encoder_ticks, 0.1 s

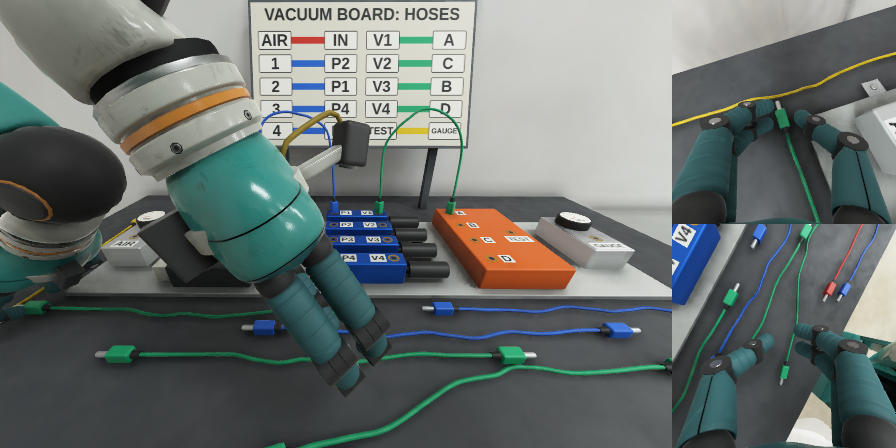R joints 107 17 -96 99 -80 90 68, 317 -1 87, 0 -41 -91, -84 -50 22, 22, tips 0 -20 146, 12 19 146, -12 20 147. L joints 97 55 -121 112 -118 88 63, 416 374 29, 17 71 -69, 93 -34 -12, 22, tips 0 20 145, 12 -19 146, -12 -19 147. Torso joints 483. Base. Head 0 29. Camera 200 0 246, 88 0 -48, 0 -100 0
3271,2241,961,3180,1140,3074,2819,22,0,-20,146,12,19,146,-12,20,147,3147,2676,668,3321,704,3049,2761,22,0,20,145,12,-19,146,-12,-19,147,483,0,0,2048,2049,2374

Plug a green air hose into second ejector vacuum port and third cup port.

3270,2241,961,3179,1140,3074,2819,22,0,-20,146,12,19,146,-12,19,147,3137,2669,667,3314,697,3044,2765,13,0,16,145,12,-15,146,-12,-15,147,483,0,0,2048,2049,2374
